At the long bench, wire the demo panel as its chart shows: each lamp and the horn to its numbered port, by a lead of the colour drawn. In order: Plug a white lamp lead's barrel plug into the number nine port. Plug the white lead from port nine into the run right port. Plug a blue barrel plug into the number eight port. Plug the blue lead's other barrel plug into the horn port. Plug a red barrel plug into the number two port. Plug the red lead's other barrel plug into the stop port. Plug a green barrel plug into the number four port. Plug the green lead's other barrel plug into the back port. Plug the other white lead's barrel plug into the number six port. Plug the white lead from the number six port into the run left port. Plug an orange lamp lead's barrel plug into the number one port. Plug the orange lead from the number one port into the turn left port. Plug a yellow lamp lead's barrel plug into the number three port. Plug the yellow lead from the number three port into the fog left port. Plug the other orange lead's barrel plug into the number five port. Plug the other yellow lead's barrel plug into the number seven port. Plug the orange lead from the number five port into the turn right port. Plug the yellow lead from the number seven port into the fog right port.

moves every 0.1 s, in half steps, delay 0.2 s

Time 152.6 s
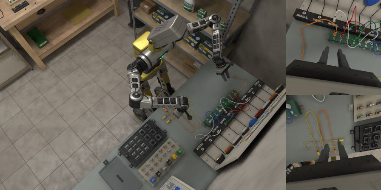C563 R545864390500600500430500429028e473800391 L641872468539583460429500429028e617814561

L478498567546506548500
L488514587543508543500
L499530607542512538500
L504538618544514537500
L508542622545512536500
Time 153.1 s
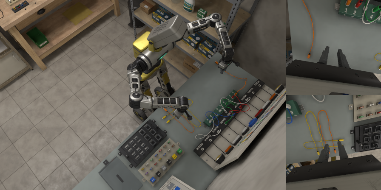C563 R545864390500600500430500429028e473800391 L637873488501600498424500434028e617811558

L508544622547512535500
L507546615547512535500
L507544605547512535500
L505534579538510526500
L503522553528506517500
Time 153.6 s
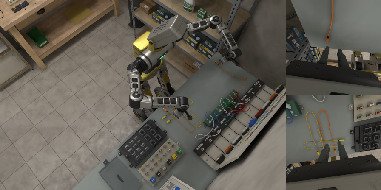C563 R545864390500600500430500429028e473800391 L639885519472587540417499444028e618817556

L502512526516504508500
L502504509e501498492
Le499492498
L500500500
hold
